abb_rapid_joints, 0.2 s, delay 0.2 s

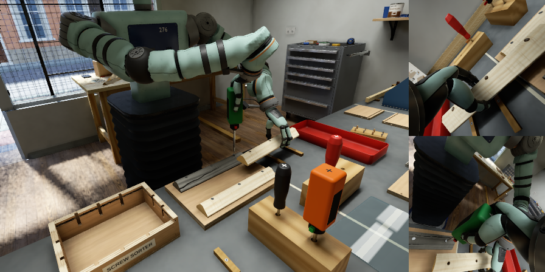R joints 79 2 -46 51 144 -136 -37, 418 87 1020, -4 -7 -100, -88 47 0, 36, tips 21 16 104, 17 64 105, 3 65 105. L joints 29 49 -42 111 47 -84 80, 474 223 872, 0 0 -100, -100 -1 0, 42, tips 13 -11 105, 17 -66 105, 4 -66 105. Torso joints 311. Base. Camera 933 -387 1251, -75 51 -43, 58 81 -5
T_ROB_R: MoveAbsJ [78.6,2.1,-45.8,50.7,144.4,-135.6,-36.6], vmax, fine, tool0;
T_ROB_R: g_MoveTo 36.2;
T_ROB_R: Set_thumb [20.7,15.8,104.2];
T_ROB_R: Set_index [16.8,64.3,104.7];
T_ROB_R: Set_middle [3.2,64.8,104.7];
T_ROB_L: MoveAbsJ [29.0,48.9,-41.6,110.8,47.3,-84.0,80.4], vmax, fine, tool0;
T_ROB_L: g_MoveTo 41.9;
T_ROB_L: Set_thumb [12.6,-11.4,104.5];
T_ROB_L: Set_index [17.3,-65.9,105.4];
T_ROB_L: Set_middle [3.6,-66.1,105.4];
Set_torso [310.8];
Set_base [0.0,0.0,0.0];

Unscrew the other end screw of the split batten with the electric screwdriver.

T_ROB_R: MoveAbsJ [78.0,2.2,-45.9,51.5,144.0,-135.3,-36.5], vmax, fine, tool0;
T_ROB_R: g_MoveTo 21.2;
T_ROB_R: Set_thumb [19.3,39.8,97.2];
T_ROB_R: Set_index [17.0,46.7,100.7];
T_ROB_R: Set_middle [3.1,58.4,102.9];
T_ROB_L: MoveAbsJ [29.0,49.0,-41.6,110.8,47.3,-84.0,80.5], vmax, fine, tool0;
T_ROB_L: g_MoveTo 27.2;
T_ROB_L: Set_thumb [14.4,-41.4,96.6];
T_ROB_L: Set_index [16.9,-47.0,101.4];
T_ROB_L: Set_middle [3.6,-54.0,102.3];
Set_base [0.0,0.2,0.0];
